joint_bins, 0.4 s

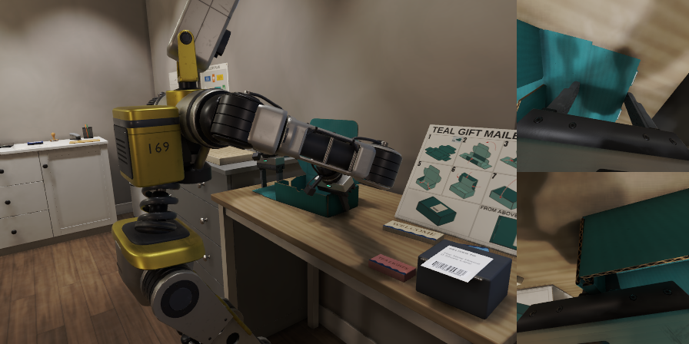R joints 67 27 -86 100 -138 76 -109, 503 -57 18, 48 6 -88, -11 99 1, 9. L joints 98 51 -121 95 -85 64 -133, 459 277 18, 0 -4 -100, -11 99 -4, 82. Torso joints 356. Base. Camera -278 -805 386, 52 83 -23, 84 -54 -4

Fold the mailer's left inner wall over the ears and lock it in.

128 128 128 128 128 128 128 10 139 126 135 134 134 142 134 186 128 128 128 128
